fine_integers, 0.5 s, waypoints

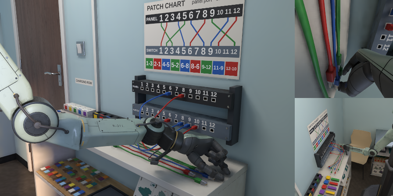R 573 511 15, 82 -17 -54, 25 97 7, 11, tips 18 34 148, 21 78 150, 8 52 90, -13 48 80. Base. Camera 698 -254 411, -45 87 -20, 89 45 0
57318,51100,1466,3088,21227,-680,1138,1825,3437,14832,2050,7758,14981,797,5213,8989,-1337,4830,7952,0,0,0

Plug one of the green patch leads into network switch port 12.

52810,51698,1277,3090,21228,-691,1201,2190,3405,14887,2001,7795,14978,786,5205,8904,-1339,4829,7961,1,0,4
